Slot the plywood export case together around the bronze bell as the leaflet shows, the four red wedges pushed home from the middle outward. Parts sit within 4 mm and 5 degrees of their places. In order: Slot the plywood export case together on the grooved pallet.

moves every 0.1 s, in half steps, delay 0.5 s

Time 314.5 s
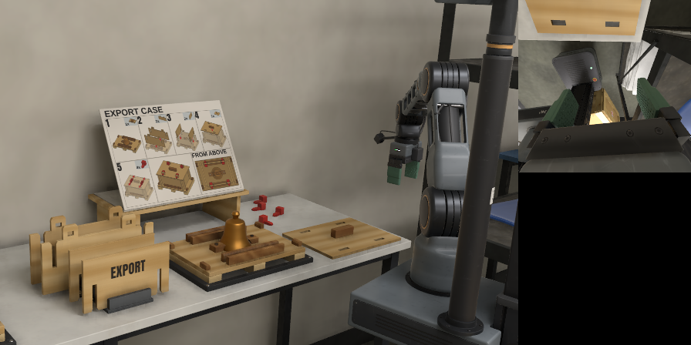C515 R610634730500600500564500577094e610551651

hold
B503500504
B511500514
B523501528
B534501543
R494500501 B543502554
B551503564
B557504572
R496502501 B561504575
B562504576
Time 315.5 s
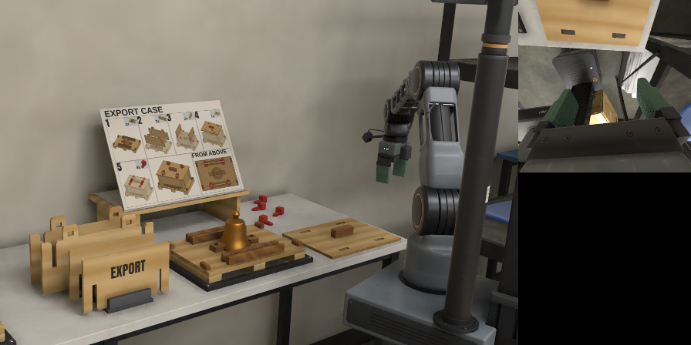C515 R598634733499600500560500580094e605551654

B562504575
B559504572
B553503565
B545503555
R504498499 B536502543
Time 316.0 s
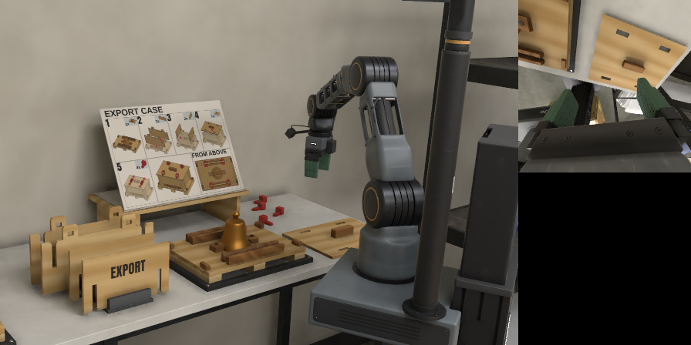C515 R542634739500600500539500592094e570551663

B526501530
B514501515
R506498501
hold
R502500502
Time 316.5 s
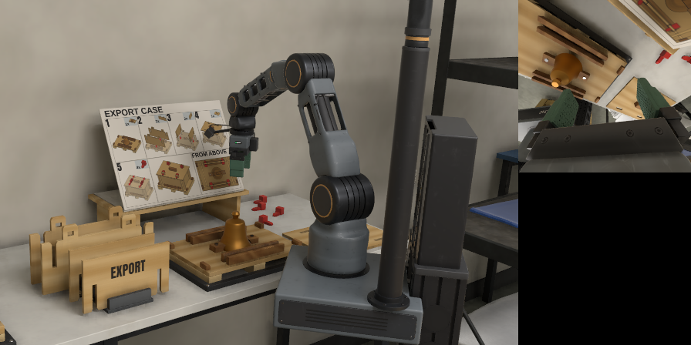C515 R488634731500600500515500599094e532551664

hold
hold
hold
R487500494500498500460 B500500500
R471502487500494500460
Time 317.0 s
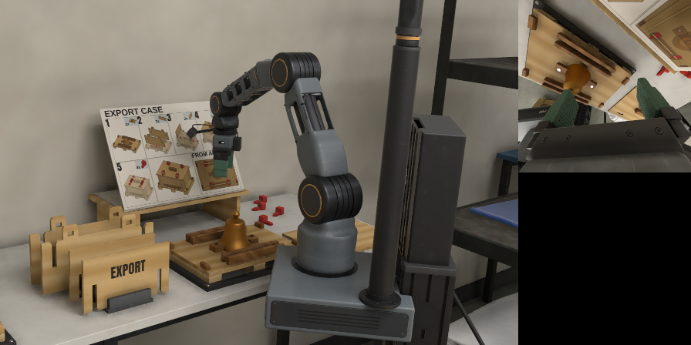C515 R480633729500600500512500599094e523551663

R447502475500488500460
R426502465500482500460
R411504458500478500460
R402506453500476500500
R401508449500476500500
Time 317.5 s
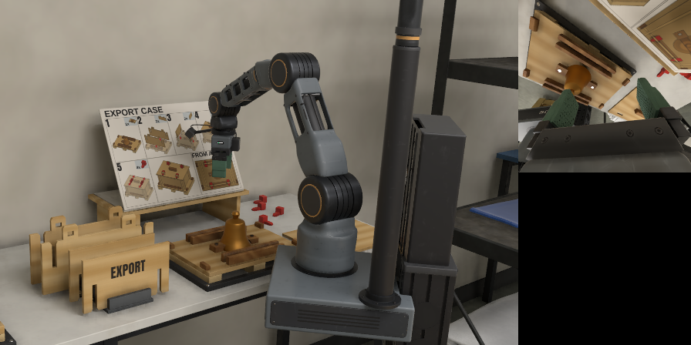C515 R478634728500600500511500599094e522551663

R402508445500478500500
R406510442500478502500
R409514440500476502500
R411516437498476500500
R413518435498476500500
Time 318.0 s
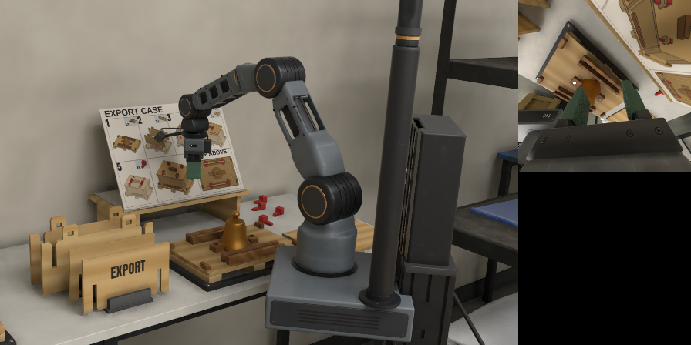C515 R457635718500600500493500600049e514554662

R416520430500476500500
R421522427500476502500
R423524425500476502500
R426528422500478502500
R430530419500478500500
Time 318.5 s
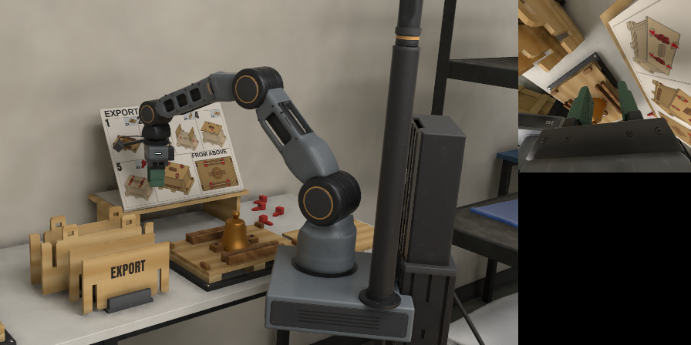C515 R432638703501600499472501596041e501560659

R432530419500478500500
R437528424498478500500
R444532429498482500500
R455538445500486500500
R469540463500492500500
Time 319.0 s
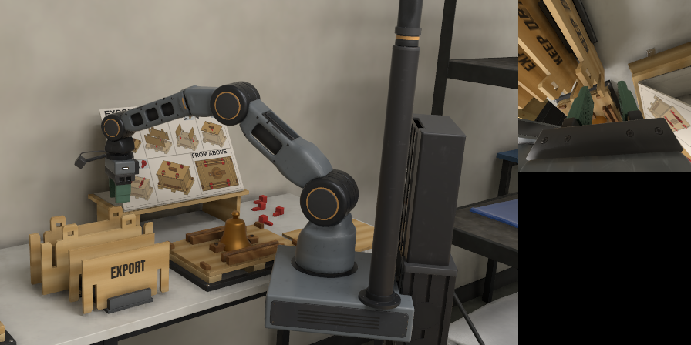C515 R412645683500600500452500588041e488569653

R481528483500496502500
hold
hold
hold
hold
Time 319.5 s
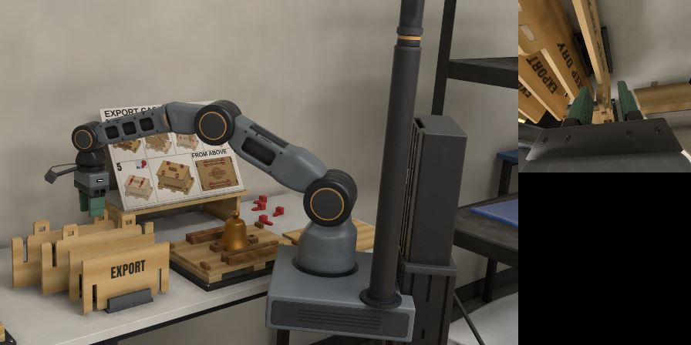C515 R398650666501600499438501579041e478580646

hold
hold
R500498502
hold
hold
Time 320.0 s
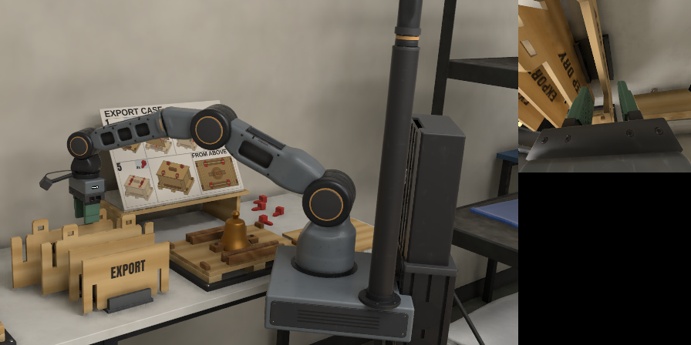C515 R397652665500600499437501578041e477583645

hold
R500486500
R500468500
R500442500
R502430500
R500436500
R500456500
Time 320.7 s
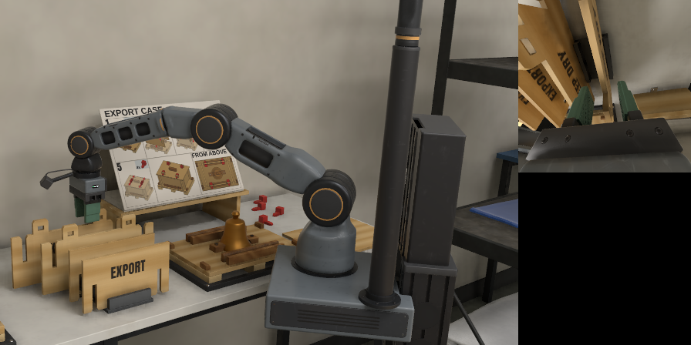C515 R397651665500600499437501578041e477582646

R500478500
hold
hold
hold
hold
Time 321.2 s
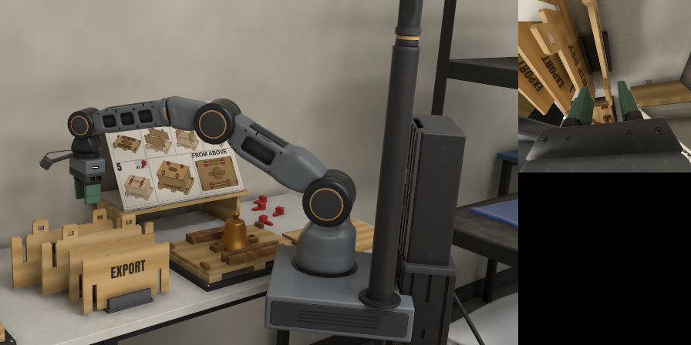C515 R397638665500600499437500578041e479579645

hold
R498500498
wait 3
B499500501
B490500511
B476499528
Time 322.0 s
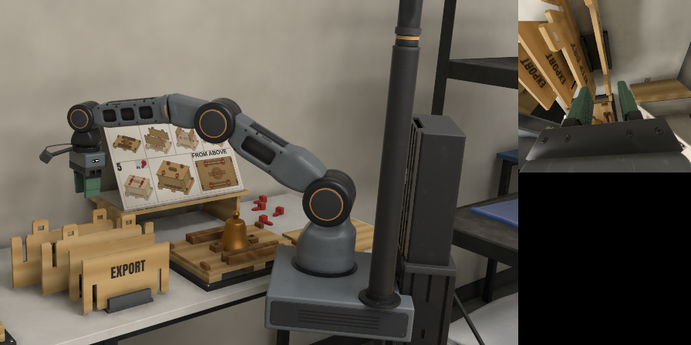C515 R397635665500600499437501578041e479579645

R505498495 B463498544
B461498547
R500500498 B470499534
B488500516
R495504505 B508500508
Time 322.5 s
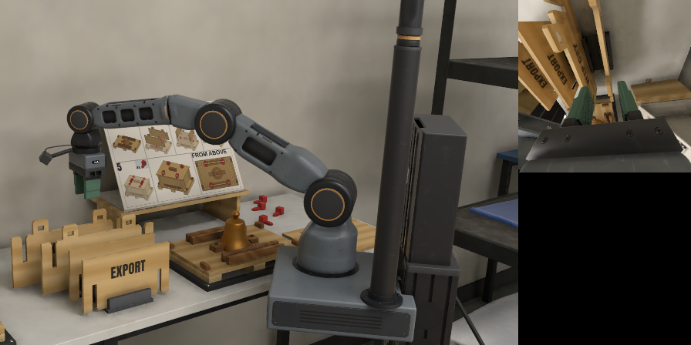C515 R398636662501600499436501577041e480579644

B527500513
B541501524
R497500496 B550501531
B551501531
B544501526
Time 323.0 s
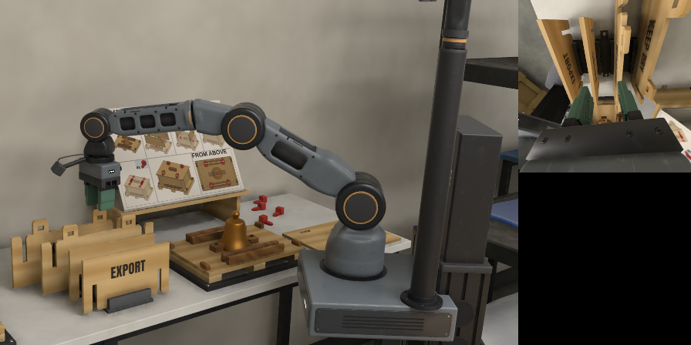C515 R409635641500600500427500569041e494579633

B530500518
R504498501 B513500507
hold
hold
hold
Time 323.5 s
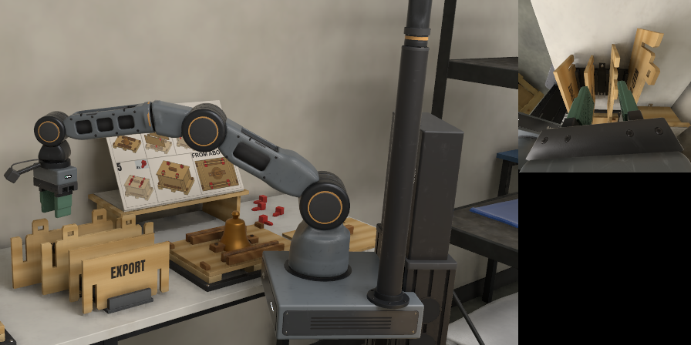C515 R386635625500600499422501562041e473579625

R498502502
R502502512500502500500
R505506526500506500500
R509512547500510500500
R513516569500512500500
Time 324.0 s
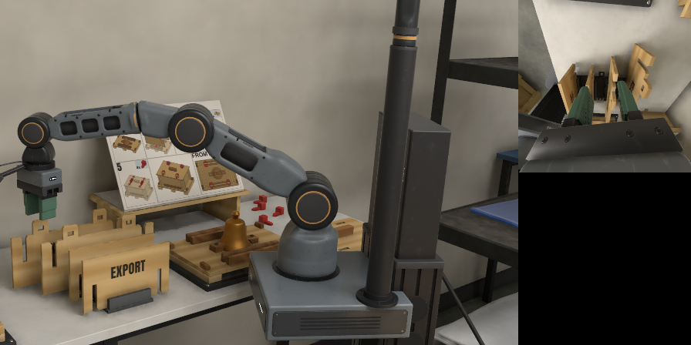C515 R381635621500600500420501560041e465579622

R516520587500516500500
R518522594500518500500
R518522596500518500500
R518524594502518500500
R515538579502516500500
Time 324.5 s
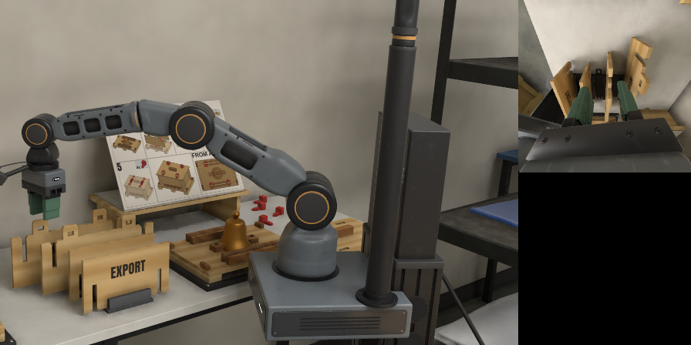C515 R382637628500600500423501564041e466578624

R511548559500512500500
R506544531
R502532512
R500516502
R500506500
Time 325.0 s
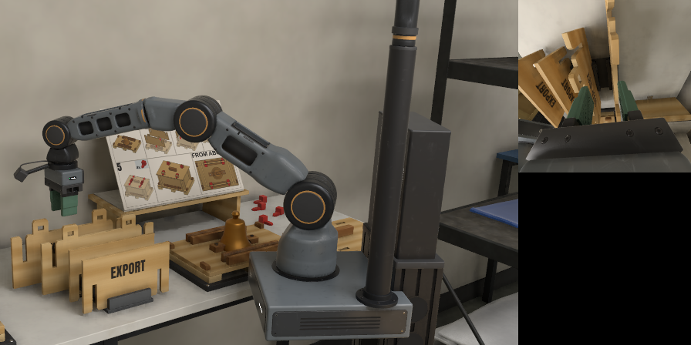C515 R387643652500600500434500575041e468576634

hold
hold
hold
hold
R500510500500502500493
